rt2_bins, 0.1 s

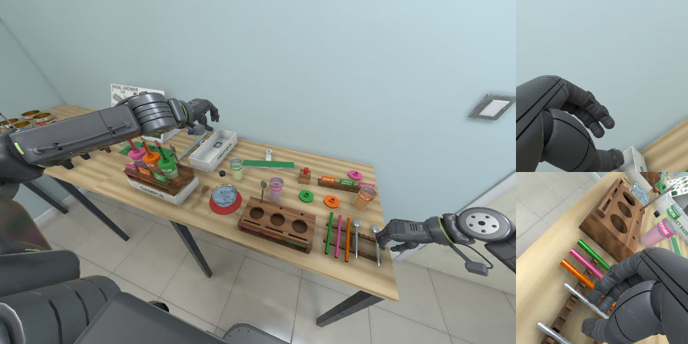R 459 -260 100, 3 -1 -100, 9 100 0, 14, tips 12 26 105, 20 52 105, 6 52 105, -8 33 56, -18 32 50. L 548 320 347, 52 -1 -86, -86 -1 -52, 20, tips 12 -23 105, 20 -56 105, 5 -56 105, -8 -34 56, -18 -33 50. Base. Head 19 43. Camera 131 27 600, 69 24 -68, 33 -95 0

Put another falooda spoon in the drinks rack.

0 135 123 124 129 133 128 211 128 128 128 128 128 128 128 128 128 128 128 128 128 128 128 128 128 128 128 128 128 189 128 128 128 128 128 128 128 128 128 128 128 128 128 128 128 128 128 128 128 128
